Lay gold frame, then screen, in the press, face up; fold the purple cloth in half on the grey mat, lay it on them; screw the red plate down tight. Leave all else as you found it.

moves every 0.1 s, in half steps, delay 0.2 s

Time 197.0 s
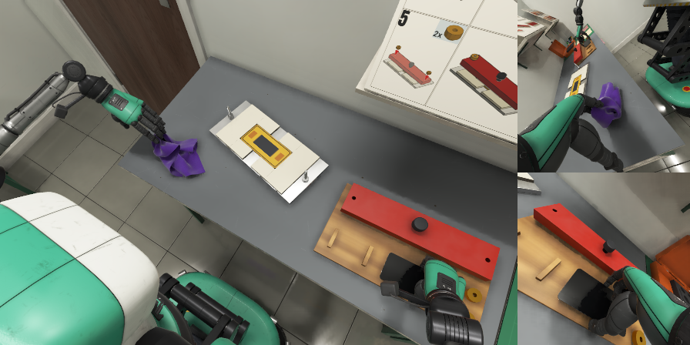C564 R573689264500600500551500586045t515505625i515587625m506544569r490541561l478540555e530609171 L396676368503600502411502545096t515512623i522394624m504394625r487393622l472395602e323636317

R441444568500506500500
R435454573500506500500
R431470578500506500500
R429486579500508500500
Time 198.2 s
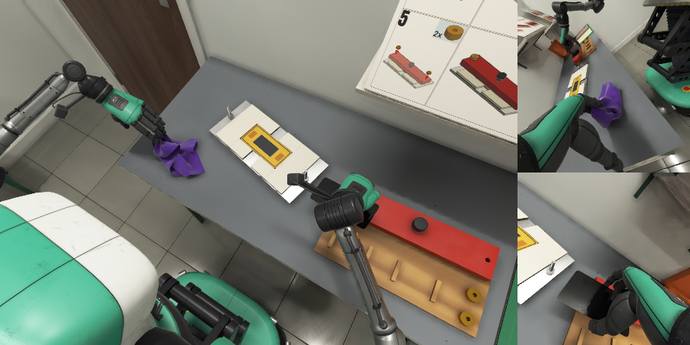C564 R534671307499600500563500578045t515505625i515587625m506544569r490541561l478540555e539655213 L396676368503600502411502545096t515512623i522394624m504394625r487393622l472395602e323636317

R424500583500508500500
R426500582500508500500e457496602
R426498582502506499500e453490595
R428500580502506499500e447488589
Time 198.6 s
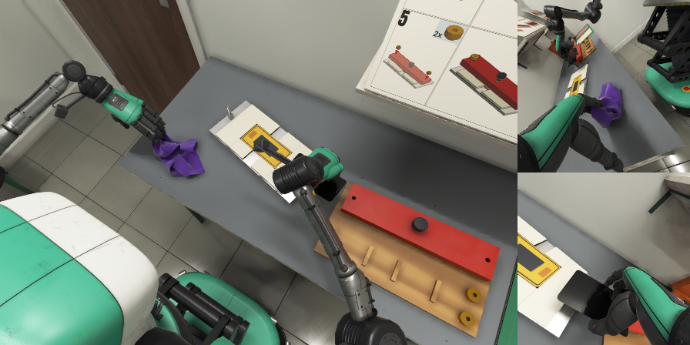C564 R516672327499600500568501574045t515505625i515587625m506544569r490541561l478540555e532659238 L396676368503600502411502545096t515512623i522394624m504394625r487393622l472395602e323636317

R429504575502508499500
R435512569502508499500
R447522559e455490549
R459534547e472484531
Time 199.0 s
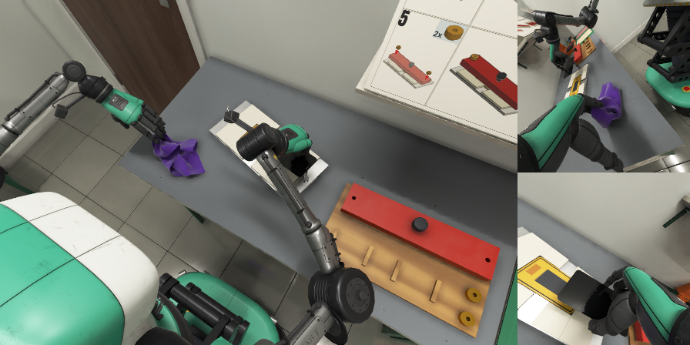C564 R500672344500600500572500570045t515505625i515587625m506544569r490541561l478540555e521656257 L396676368503600502411502545096t515512623i522394624m504394625r487393622l472395602e323636317

R467544537e478492521
R471548532e475504516
R475546528
R480536522
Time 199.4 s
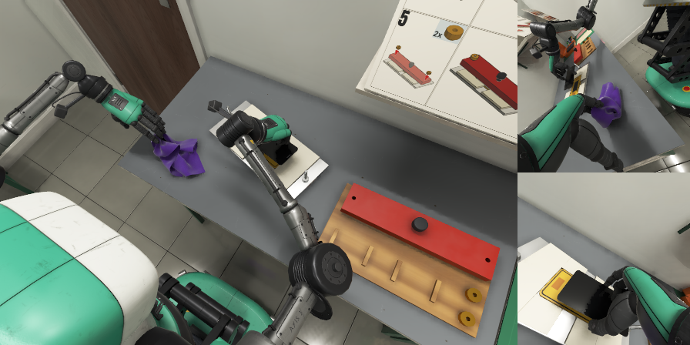C564 R491678355501600500573500568045t515505625i515587625m506544569r490541561l478540555e512654266 L396676368503600502411502545096t515512623i522394624m504394625r487393622l472395602e323636317

R489520512
hold
R500500500
hold
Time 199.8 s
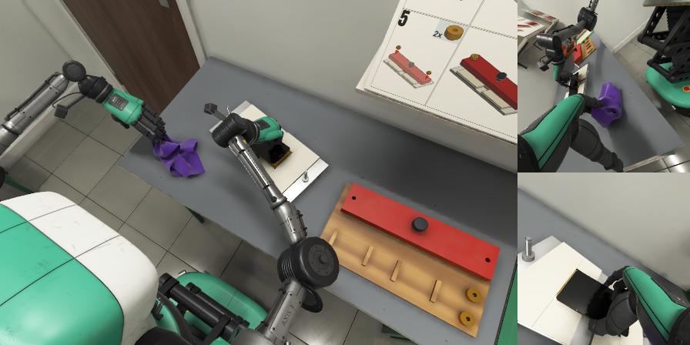C564 R486686360500600500573500568045t515505625i515587625m506544569r490541561l478540555e508655268 L396676368503600502411502545096t515512623i522394624m504394625r487393622l472395602e323636317

hold
R502500499
R504500500500502500500
R504502500
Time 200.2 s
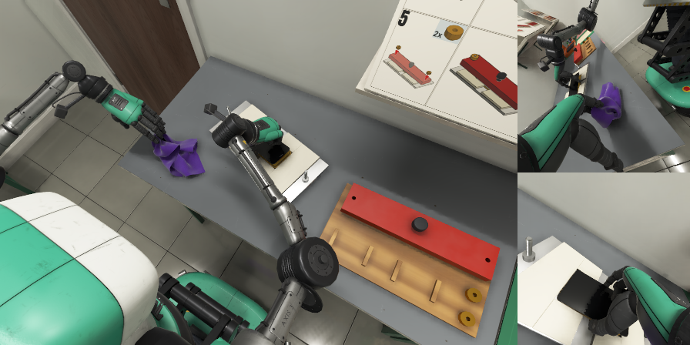C564 R486686360500600500573500568045t515505625i515587625m506544569r490541561l478540555e508656268 L396676368503600502411502545096t515512623i522394624m504394625r487393622l472395602e323636317

R503504501
R500506500
R500508500
R499508498
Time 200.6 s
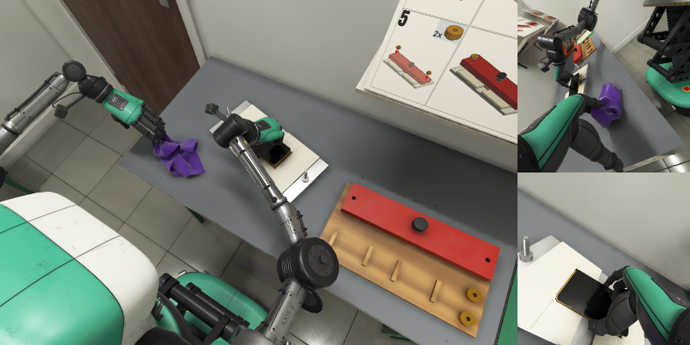C564 R487687360500600500573500568045t515505625i515587625m506544569r490541561l478540555e508656268 L396676368503600502411502545096t515512623i522394624m504394625r487393622l472395602e323636317

R499506498
R500506500
hold
hold
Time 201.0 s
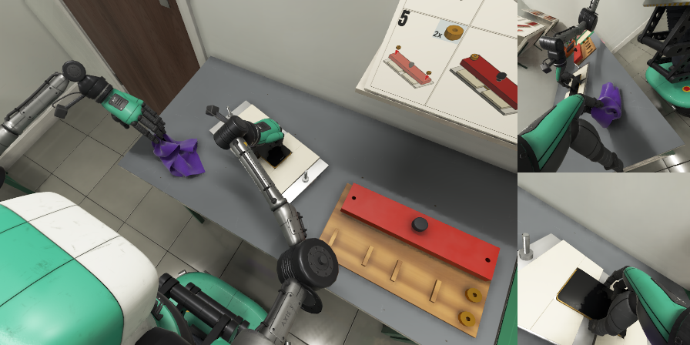C564 R487689360500600500573499568045t515505625i515587625m506544569r490541561l478540555e508656268 L396676368503600502411502545096t515512623i522394624m504394625r487393622l472395602e323636317

R500500500
hold
hold
hold
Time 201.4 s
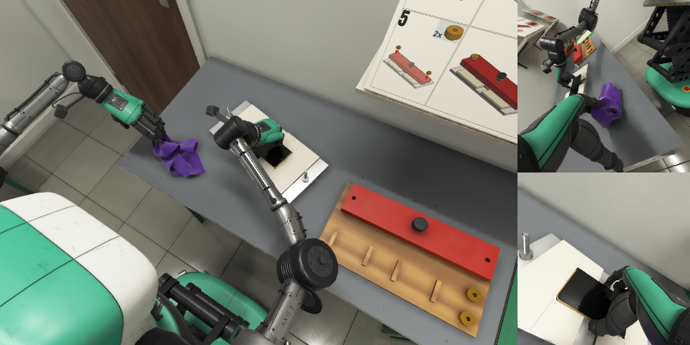C564 R487689360500600500573499568046t515505624i514587625m506544569r490541561l478540555e507656268 L396676368503600502411502545096t515512623i522394624m504394625r487393622l472395602e323636317

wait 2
R501500497
R500500496
Rt499504500i501497501
R499502498
hold
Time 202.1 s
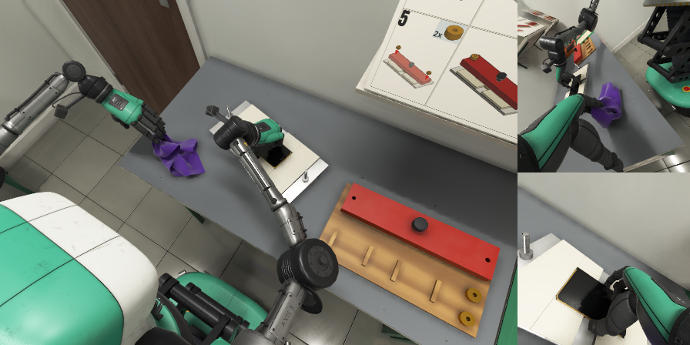C564 R487689360500600500573499568046t515505624i515587625m506544569r490541561l478540555e508657268 L396676368503600502411502545096t515512623i522394624m504394625r487393622l472395602e323636317

hold
hold
R500502500t500501500i500498500
Rt501500500i500499500
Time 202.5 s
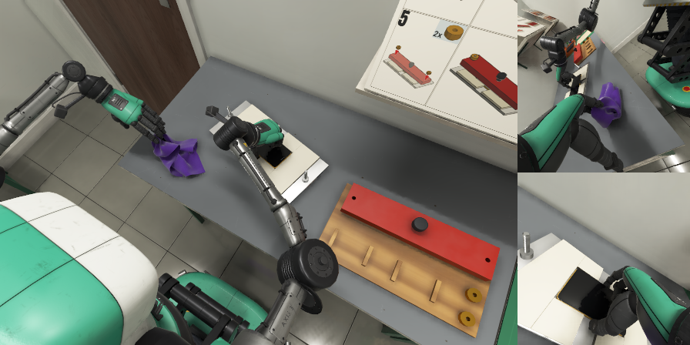C564 R487689360501600500574499568045t514506624i515588626m506544569r490541561l478540555e508657268 L396676368503600502411502545096t515512623i522394624m504394625r487393622l472395602e323636317

Rt500499500i500501500
Rt500498500i500502500
Rt500498500i500502500
Rt500497500i500503500
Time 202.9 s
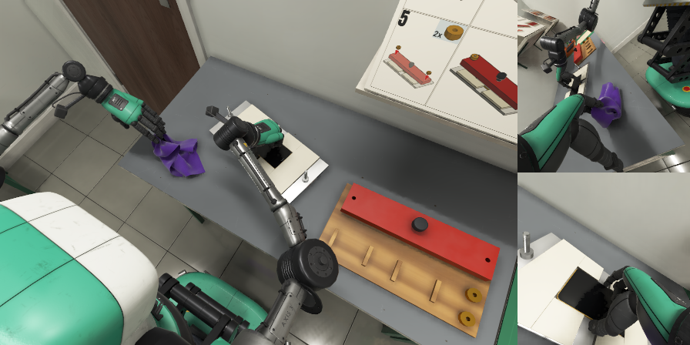C564 R487689360500600500573499568047t515505624i515589626m506544569r490541561l478540555e508657268 L396676368503600502411502545096t515512623i522394624m504394625r487393622l472395602e323636317

Ri500502500
Rt500497500
R500488500i500501500m500500503r500500502l500500502
R500466500m500500504
R500454500i500501500r500500502
R500454500i500501500m500500502r500500502l500500502
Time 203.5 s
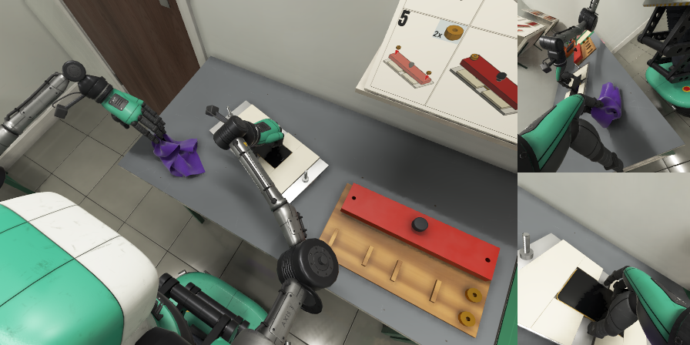C564 R487688360500600500573500568053t515500624i515592626m506544570r490541561l478540555e508657268 L396676368503600502411502545096t515512623i522394624m504394625r487393622l472395602e323636317

R499466498r500500502
Rr500500502
R500496500m500500501
Rr500499501l501499501
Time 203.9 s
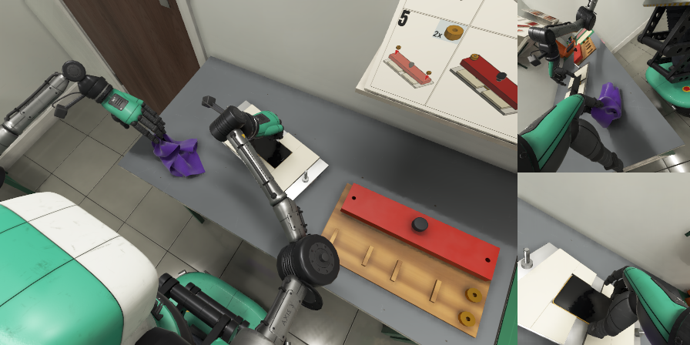C564 R487680360500600500573500568054t515500624i515594626m506544573r490541564l478540558e508653269 L396676368503600502411502545096t515512623i522394624m504394625r487393622l472395602e323636317

hold
Lt504497501i500497499m500499500
Lt522484503i503486493m500490499r500497499l499500500
Lt550452494i507475485m500475493r497485494l496496498
Lt552423474i510469477m501464484r494473485l488489491
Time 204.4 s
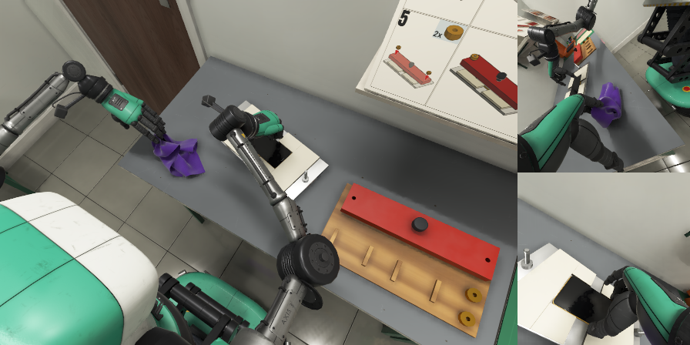C564 R487679360500600500573500568054t515500624i515594626m506544574r490540566l479539559e508653269 L396676368503600502411502545096t518510624i522392624m504393626r487393622l472395602e323636317

Lt528422464i509473476m501462474r492471481l486487488
Lt504450472r493478482l486489487
Lt494477487i503491489r496486486l490492490
Lt494491496
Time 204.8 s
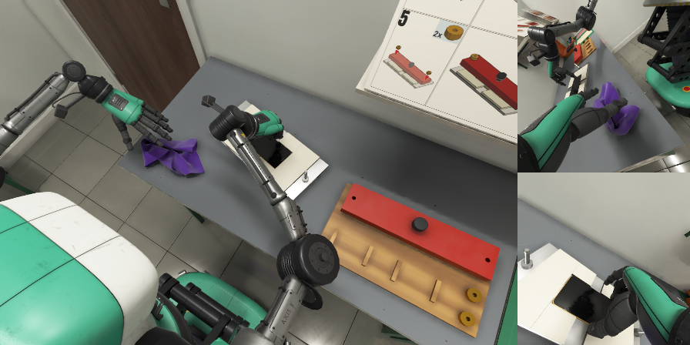C564 R487679360500600500573500568054t515500624i515594626m506544574r490540566l479539559e508653269 L396676368503600502411502545058t575428597i532361602m505349604r480361604l460385594e323636317

Lt497495496l496495493
Lt499497497l498496495
Lt502501500i499500500
Lt506522514i496508509m500506507r500501501
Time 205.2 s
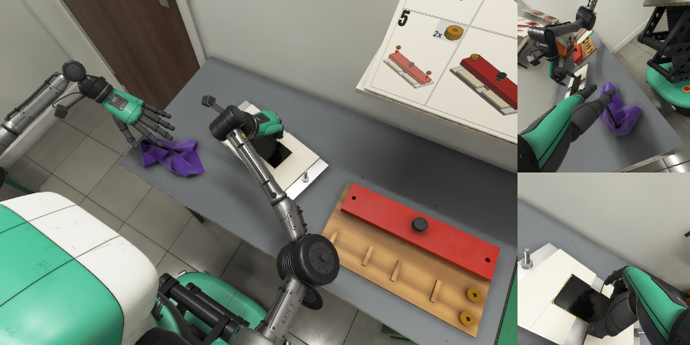C564 R487679360500600500573500568054t515500624i515594626m506544574r490540566l479539559e508653269 L396676368503600502411502545049t568414588i534356596m505344598r477353595l452378585e323636317

Lt494555532i492519518m500520518r503509510l503502503
Lt462581535i490527521m499533523r507523519l510505508
Lt446571522i492525515m499533517r508529519l514511513
Lt455545505i496517509m499526510r506524513l514514513
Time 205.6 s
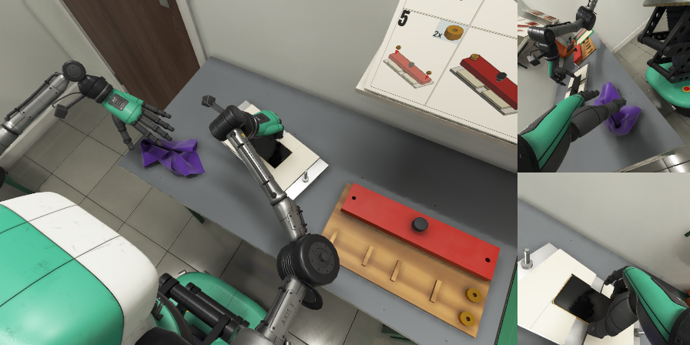C564 R487679360500600500573500568054t515500624i515594626m506544574r490540566l479539559e508653269 L396676368503600502411502545070t570450611i527372612m505358612r480361604l453379587e323636317

Lt478522497m500517504r503514506l511511509
Lt491509497r501508502
Lm500504500l503503502
Ri500501500
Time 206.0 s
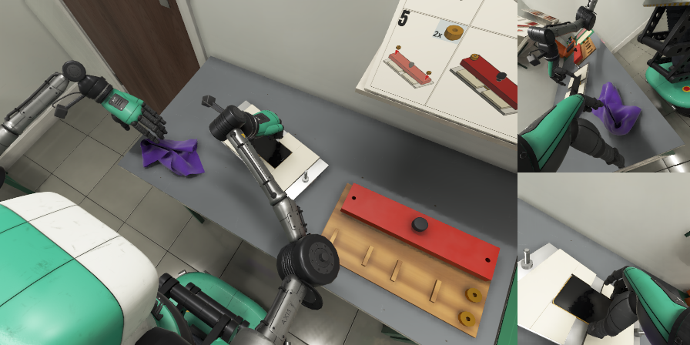C564 R487679360500600500573500568054t515500624i515594626m506544574r490540566l479539559e508653269 L396676368503600502411502545096t518510624i521395624m504391626r487390621l470394601e323636317

Rt500497500i502504500m499500511r500499505l500499501
Rt500493500i504508500m498509532r499501525l501498515 Lt500501500
Rt501490499i505510499m498538546r497527550l499510538
Rt501491499i504507499m498559536r497557548l494542546
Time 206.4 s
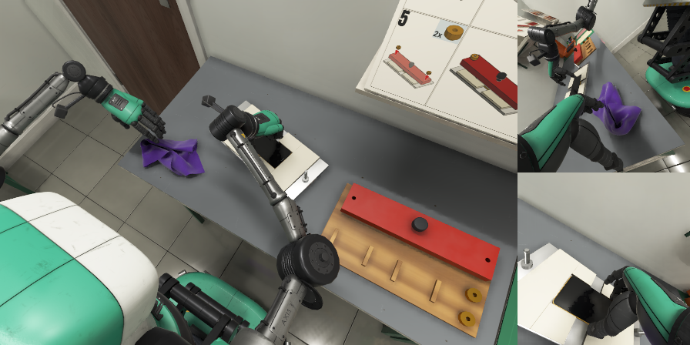C564 R487679360500600500573500568057t514498624i516597626m506543582r490539570l479538561e508653269 L396676368503600502411502545096t515511623i521396625m504394626r487393621l472396602e323636317

Rm500550516r499556526l492563525
Rm500524501r500535504l495549504
Rm500509499r500518498l499524494
Rl500508496
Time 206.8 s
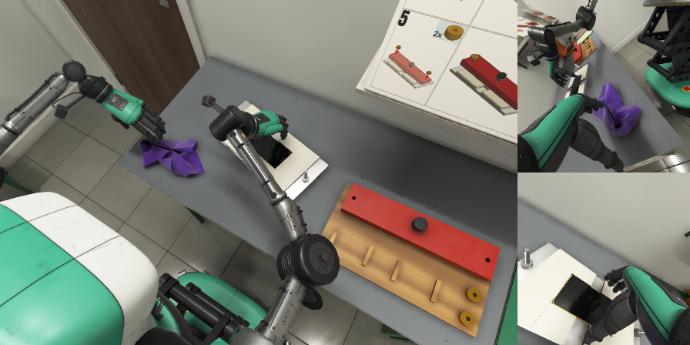C564 R487679360500600500573500568096t515489623i521605624m504598626r487589624l474578610e508653269 L396676368503600502411502545096t515512623i521396625m504394626r487393621l472396602e323636317

Rl500504498
hold
hold
hold
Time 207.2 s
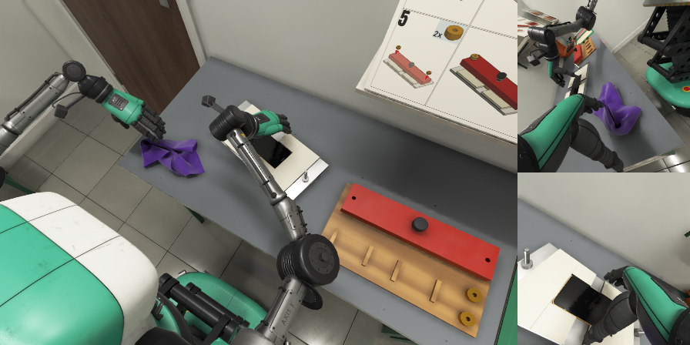C564 R487679360500600500573500568096t516488623i521606624m504606625r487606622l472602604e508653269 L396676368503600502411502545096t515512623i521396625m504394626r487393621l472396602e323636317

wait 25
R486492492500486500500t499508501i500493501m500496500r500497500l500498501
R470484486500472500500t499514501i500487501m500491500r500491500l500494503
R461480482500464500500t500515501i500486501m500488500r500488500l500492504
R460480480500462500500t500513500i500488500m500488500r500488500
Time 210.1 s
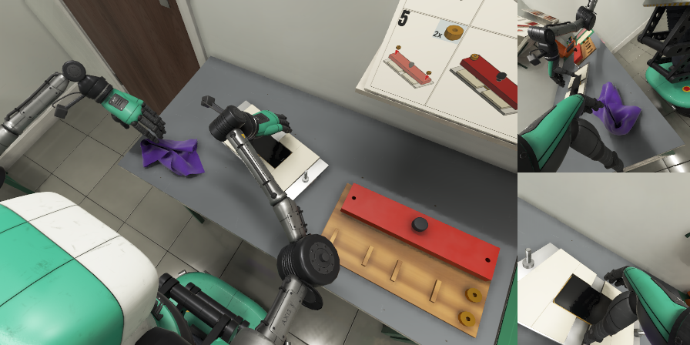C564 R486679360500600500573500569096t516488623i521605624m504606625r487606622l472604603e508653269 L396676368503600502411502545096t515512623i521396625m504394626r487393621l472396602e323636317

R459482483500462500500t500513500i500488500m500488500r500488500l500495502e515496490
R457486484499462498500t500513500i500489500m500488500r500488500l501492503
R452490487499462498500t500507500i500495500m500488500r500488500l501489502
R448496488500462500500t500504500i500495500m500494500r500495500l500491501
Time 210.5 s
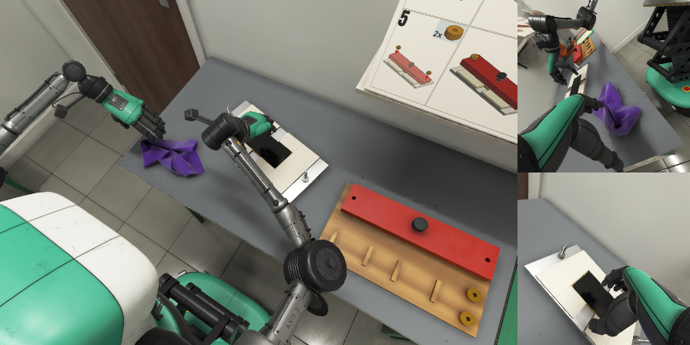C564 R477675356501600501549499587064t515508624i521585625m504590625r487590622l472595607e511654267 L396676368503600502411502545096t515512623i521396625m504394626r487393621l472396602e323636317

R446500489500464500500t500502500m500495500r500495500l500495500
R444504490500464500500t500501500i500498500m500499500l500495500
R443506491500462500500t500502500i500498500m500499500
R443506491500462500500t500499500i500499500
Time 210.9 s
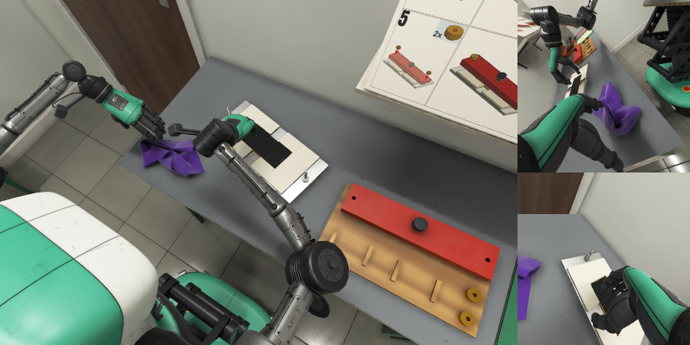C564 R466674353502600501523499597047t515516624i521577626m504579625r487579622l473583609e512654266 L396676368503600502411502545096t515512623i521396625m504394626r487393621l472396602e323636317

R443506491500462500500t500503500i500498500m500499500
R444506490500462500500t500501500i501500500m500498500
R445506492502464499500t500501500i500501500
R444506493502464499500t500499500i500501500
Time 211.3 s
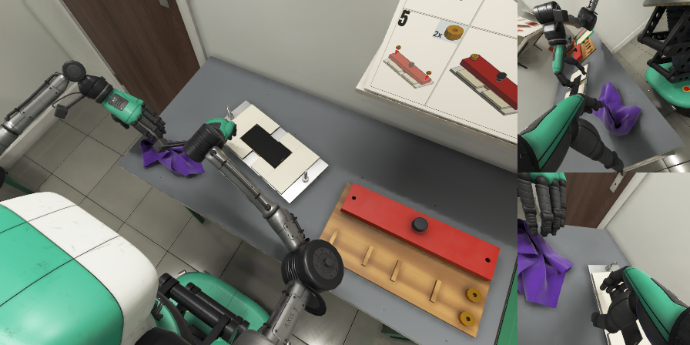C564 R454675351502600501495499600045t515517624i521576626m504578625r487577622l473579609e509655267 L396676368503600502411502545096t515512623i521396625m504394626r487393621l472396602e323636317

R444506493500462500500e487496510
R445506492500462500500
R448510492500464500500
R455516495500468500500
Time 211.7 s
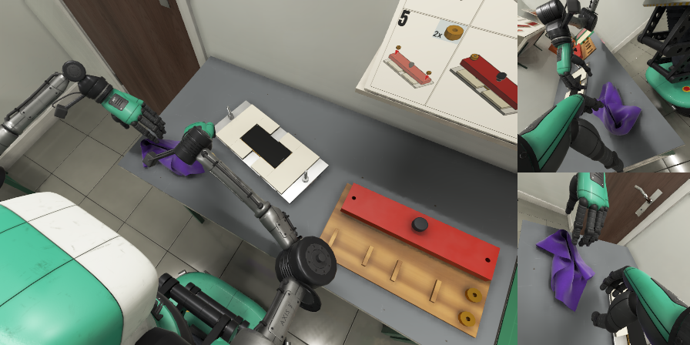C564 R442677350503600502468499595044t515518624i521576626m504576625r487577622l473579609e506655269 L396676368503600502411502545096t515512623i521396625m504394626r487393621l472396602e323636317

R467526500501480502500
R480536503501492502500
R490538504
R496534505
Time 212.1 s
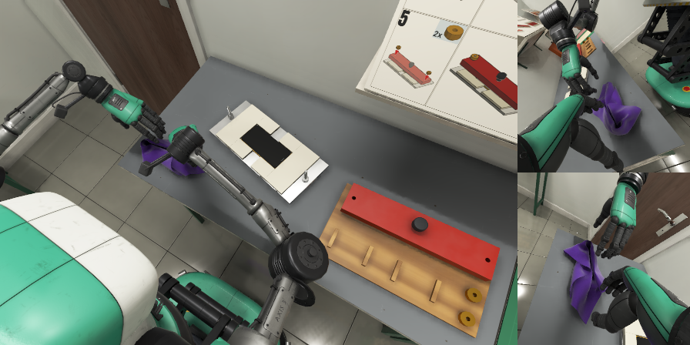C564 R432680349503600503448499585044t515518624i521576626m504576625r487577622l473579609e503656271 L396676368503600502411502545096t515512623i521396625m504394626r487393621l472396602e323636317

R498520504
hold
R500500500
hold
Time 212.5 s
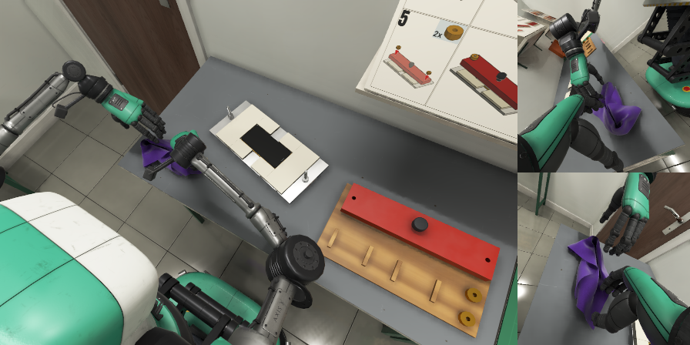C564 R431687350502600503447499585044t515518624i521576626m504576625r487577622l473579609e501659270 L396676368503600502411502545096t515512623i521396625m504394626r487393621l472396602e323636317

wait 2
R501510502
R503520505
R505516504500502500500
hold
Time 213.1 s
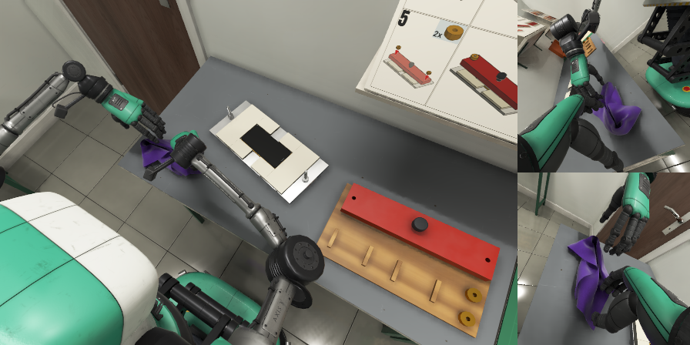C564 R431688350502600503447498585044t515518624i521576626m504576625r487577622l473579609e501659270 L396676368503600502411502545096t515512623i521396625m504394626r487393621l472396602e323636317

hold
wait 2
R500500500
R498504501
R498508501
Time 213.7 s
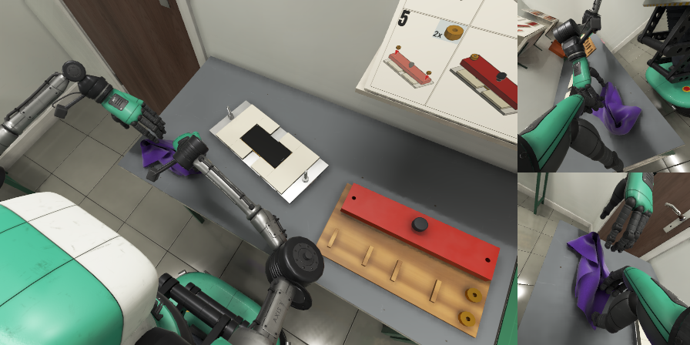C564 R432690351502600503448499585044t515518624i521576626m504576625r487577622l473579609e501660269 L396676368503600502411502545096t515512623i521396625m504394626r487393621l472396602e323636317

R500508500
R500506500500498500500
R500506500
R500508500
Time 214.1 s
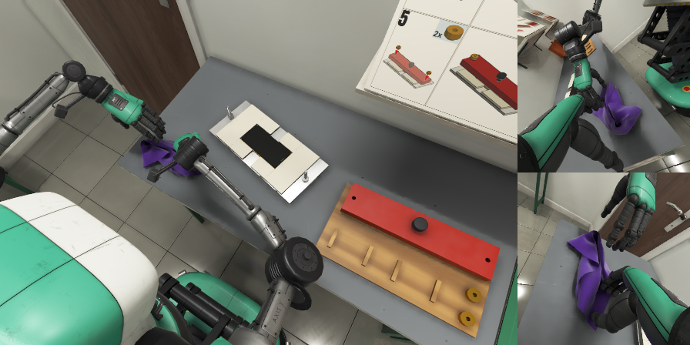C564 R431692351502600503448499585044t515517624i521576626m504576625r487577622l473579609e501661269 L396676368503600502411502545096t515512623i521396625m504394626r487393621l472396602e323636317

hold
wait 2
R502506499499502498500
R503506501495502496500
R503506501495500496500
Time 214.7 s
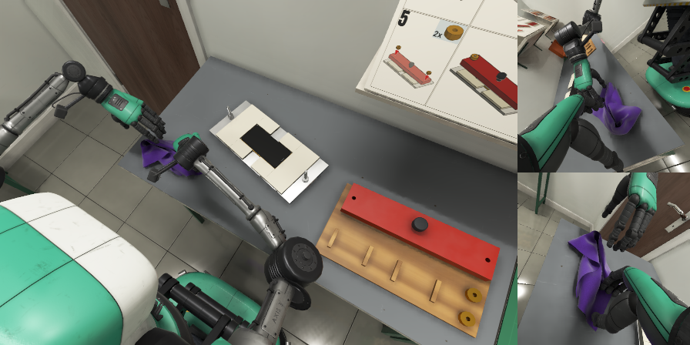C564 R431692351502600503447499585044t515517624i521576626m504576625r487577622l473579609e501661269 L396676368503600502411502545096t515512623i521396625m504394626r487393621l472396602e323636317

hold
hold
hold
R501506502t500505500i500494500m500495500r500494500l500494500
R499506503t500511500i500489500m500489500r500489500l500489500
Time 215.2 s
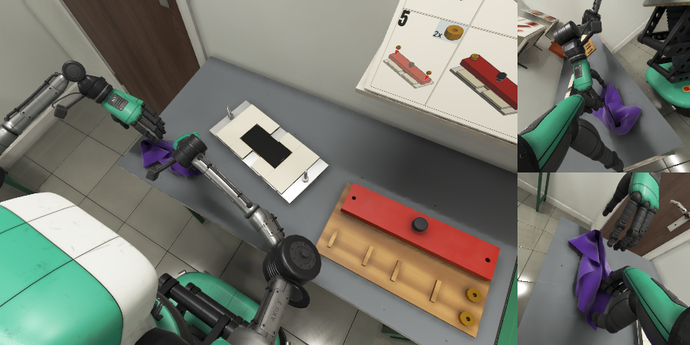C564 R431692351504600501447501585044t515517624i521577625m504576625r487577622l473579609e500660270 L396676368503600502411502545096t515512623i521396625m504394626r487393621l472396602e323636317

R499506503500502500500t500511500i500488500m500488500r500488500l500488500
R499506503t500502500i500497500m500499500r500495500l500495500
R499506503t501508498i500492498m500499499r500495500l500495500
R499506503t501514496i499488497m500497498r500496500l500496500
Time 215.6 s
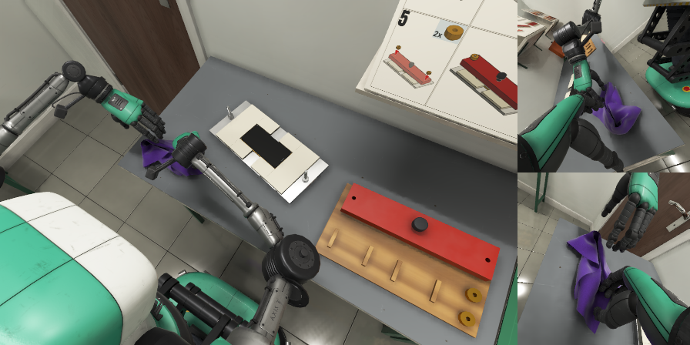C564 R431692352503600502448500585026t515528624i521571626m504565625r487565622l473568609e500660270 L396676368503600502411502545096t515512623i521396625m504394626r487393621l472396602e323636317

R499506506m500495499
R499504506
R498504504t500504499i500495499m500498500r500499500l500499500
R502498499500500500500m500498500r500498500l500498500
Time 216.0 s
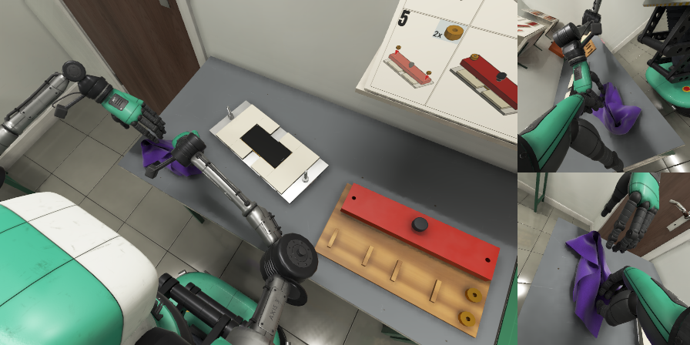C564 R430692353503600501448501585008t516540621i521562624m504563624r487561622l472564609e498660271 L396676368503600502411502545096t515512623i521396625m504394626r487393621l472396602e323636317

R502498496t500502500i500497500l500498500
Rt500502500i500497500m500498500r500498500l500498500
Rt500502500m500498500r500498500l500498500
Rt500502500i500497500m500498500r500498500l500498500
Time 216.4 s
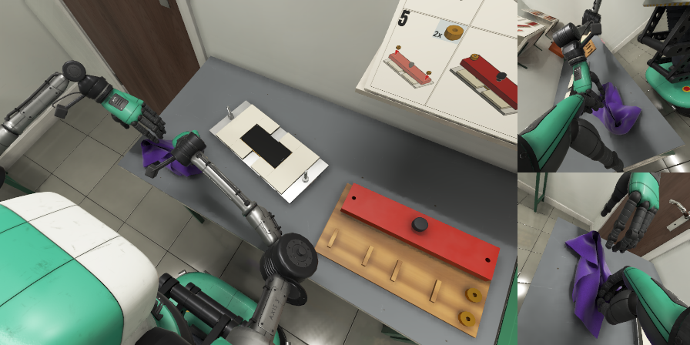C564 R430692353503600501448501585002t516543620i521558624m504561624r487559622l472562609e498660271 L396676368503600502411502545096t515512623i521396625m504394626r487393621l472396602e323636317

R498500501t499487504i500506502m500503502r500505500l500505500
hold
R497502502i500507502
R496504505500498500500i501506501m500503500
R496506505t500497501m500503500
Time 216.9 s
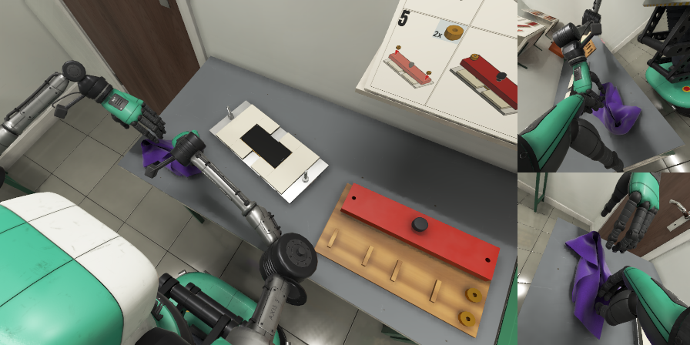C564 R430692353503600501448501585012t515534624i521560625m504561625r487563622l472565609e498660271 L396676368503600502411502545096t515512623i521396625m504394626r487393621l472396602e323636317

Ri501506501
Rt500498500
Rm500499500
Ri500503501
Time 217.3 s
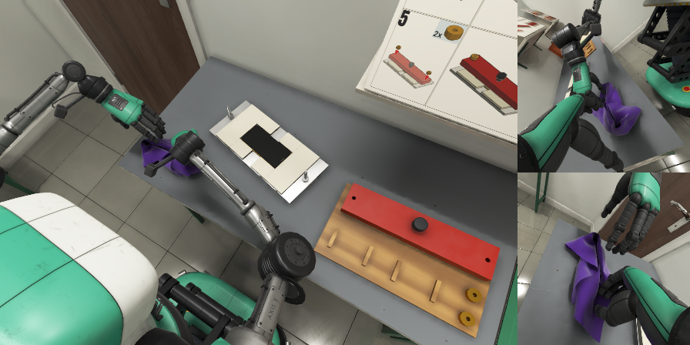C564 R429692354503600501447501585018t515531625i521563625m504563625r487563622l472566609e497659272 L396676368503600502411502545096t515512623i521396625m504394626r487393621l472396602e323636317

Rt500503500i500499501m500497500r500496500l500496500
R500506500t500504500i500497500m500496500r500494500l500495500
R500504500t500505500i500495500m500495500r500494500l500495500
Rt500505500i500494500m500495500r500494500l500495500
Rt500505500m500495500r500494500l500495500
Rt500505500i500493499m500495500r500494500l501494500
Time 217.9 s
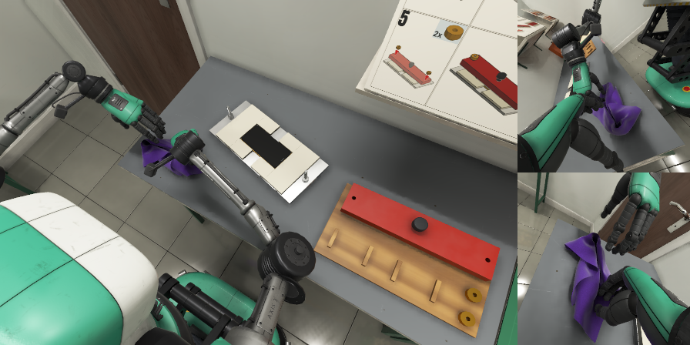C564 R429692354503600502447500585014t515532624i521561625m504560625r487559622l472561609e497659272 L396676368503600502411502545096t515512623i521396625m504394626r487393621l472396602e323636317

Rt500505500i500491499m500495500r500494500l501494500
Rt500505500i500497499m500495500r500494499l500494500
Rt500505500m500495500l500495500
Rt500506500m500495500r500498500
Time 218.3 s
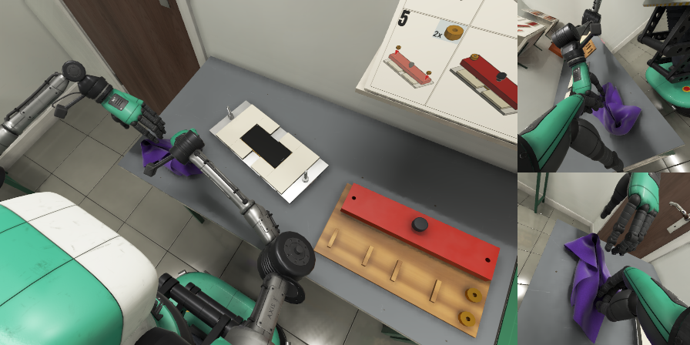C564 R429692354503600502447500585001t515539625i522558627m504552625r487551622l472554609e497659272 L396676368503600502411502545096t515512623i521396625m504394626r487393621l472396602e323636317

hold
Rt500504499i499496499m500498499
R502504499t501509496i499492498m500497498
R502500499t502517494i499488497m501494497
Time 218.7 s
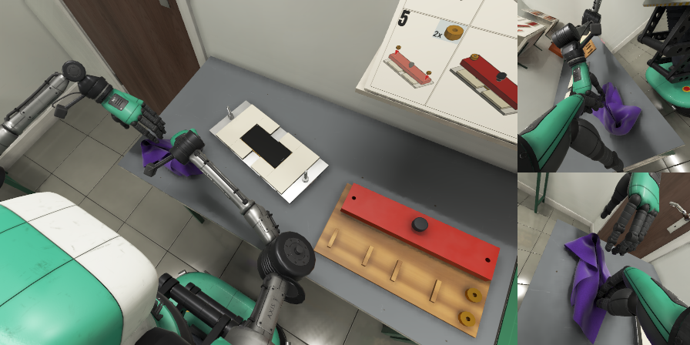C564 R429692354503600502447500585000t515542625i521558626m504549626r487547622l472549609e497659272 L396676368503600502411502545096t515512623i521396625m504394626r487393621l472396602e323636317

R502484499t502521492i499488496e509482506
R502466499m501493497e514466510
R502456499e512464511
R501452497e514460510
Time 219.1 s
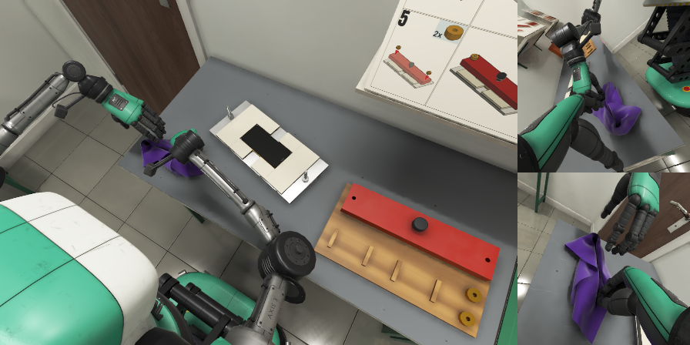C564 R429691354503600501447501585000t515546624i521554626m504548626r487547622l472549609e498658272 L396676368503600502411502545096t515512623i521396625m504394626r487393621l472396602e323636317

R507442496e518454510
R513430494t500499499i500497499m500502499r500504500l500504500e519456507
R517422494e515460505
R518414491t500501499
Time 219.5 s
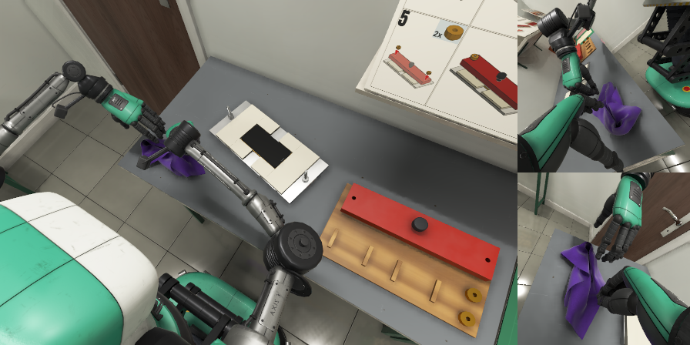C564 R430680353503600502447501585000t515547624i521554626m504547626r487547622l472549609e501649274 L396676368503600502411502545096t515512623i521396625m504394626r487393621l472396602e323636317

R520410490t501504499i500496499
R520412490
R520412490t500503499
R518412491498498501500i500497499
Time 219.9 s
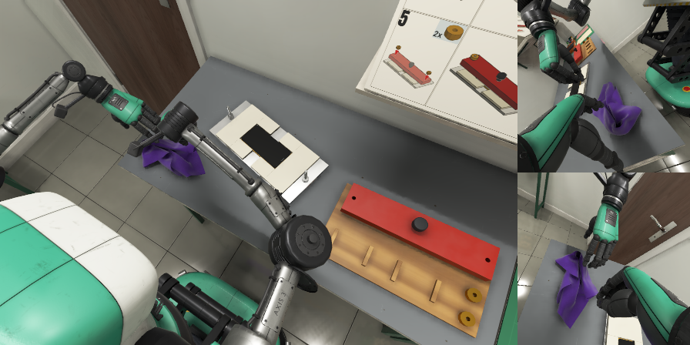C564 R434662352503600502447500585000t515544624i521554626m504550625r487551622l472553609e504641275 L396676368503600502411502545096t515512623i521396625m504394626r487393621l472396602e323636317

R518412491498494501500t500502499
R516412492498492501500
R515410490498492501500
R515410490498492501500e497448502
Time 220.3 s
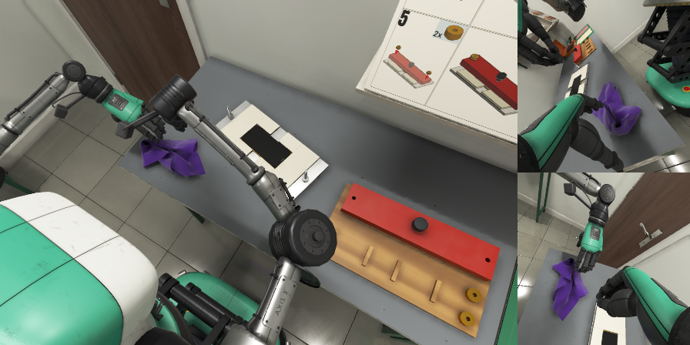C564 R437646350503600501446500584000t515544624i521554626m504550625r487551622l472553609e505632276 L396676368503600502411502545096t515512623i521396625m504394626r487393621l472396602e323636317

R515412490499492503500e496446500
R516416492499494503500e493448500
R512432493498494501500e495450496
R508452495e499456494
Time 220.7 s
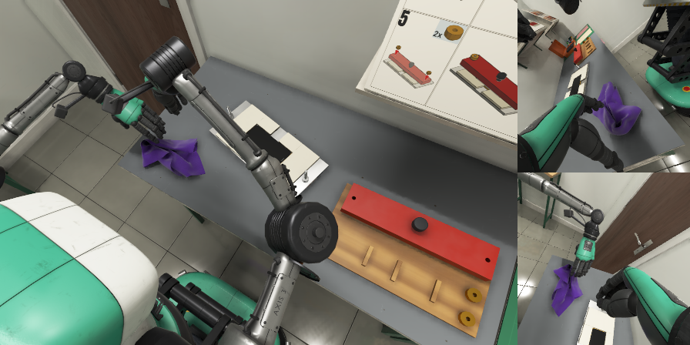C564 R441625348501600500440500580000t515544624i521554626m504550625r487551622l472553609e504622277 L396676368503600502411502545096t515512623i521396625m504394626r487393621l472396602e323636317

R505474497e501474494
R502492499e502492496
hold
hold
